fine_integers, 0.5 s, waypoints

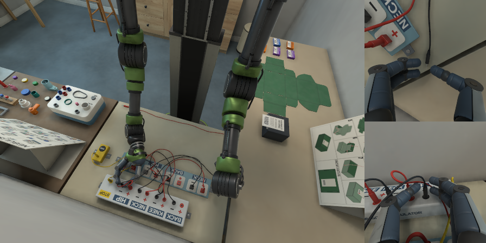R 578 -114 73, 99 -9 -6, -9 -100 3, 17, tips 0 -18 146, 12 16 146, -12 16 147. L 460 302 45, 1 0 -100, -78 62 0, 17, tips 0 18 129, 12 -16 131, -12 -16 131. Base. Camera 664 124 810, -52 -10 -85, -28 96 6
57781,-11428,7259,22265,-692,21028,1705,0,-1822,14586,1152,1595,14626,-1152,1592,14673,45973,30152,4464,-13637,28226,22,1659,0,1767,12947,1152,-1592,13096,-1152,-1611,13093,0,0,0

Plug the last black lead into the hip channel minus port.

57774,-11414,7243,22264,-692,21030,745,0,-1440,14474,1152,1300,14627,-1152,1337,14575,45972,30156,4443,-13638,28223,21,1675,0,1837,12983,1151,-1660,13126,-1151,-1680,13122,-2,-2,0
